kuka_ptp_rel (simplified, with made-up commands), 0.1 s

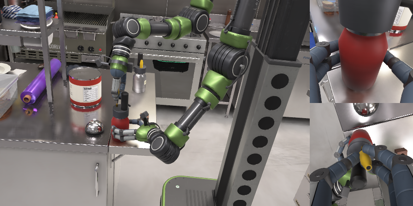R joints -45 23 73 25 -66 133, 470 214 180, 4 -2 -100, -7 -100 2, 0, tips 0 -9 144, 12 10 146, -12 5 144. L joints 38 1 44 74 -96 -40, 450 220 57, 88 -45 -17, -45 -89 0, 57, tips 0 38 145, 12 -36 146, -12 -36 146. Torso joints 818. Base. Camera 330 1110 652, 0 -88 -48, -99 -5 9

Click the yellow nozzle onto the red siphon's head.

R: PTP_REL {A1 -1.17, A2 0.52, A3 -0.88, A4 -3.15, A5 0.26, A6 0.99}
L: GRIP(42.2)
